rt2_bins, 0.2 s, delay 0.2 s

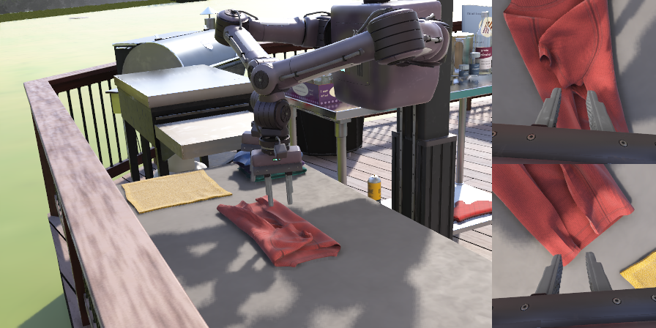R 419 -17 879, 14 0 -99, 84 -54 12, 30. L 465 196 896, -4 0 -100, 92 -38 -3, 33. Base. Camera 991 1312 1375, -35 -89 -30, -92 39 -7

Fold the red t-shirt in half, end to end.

0 126 128 128 130 128 117 177 137 117 128 127 130 110 179 128 128 128
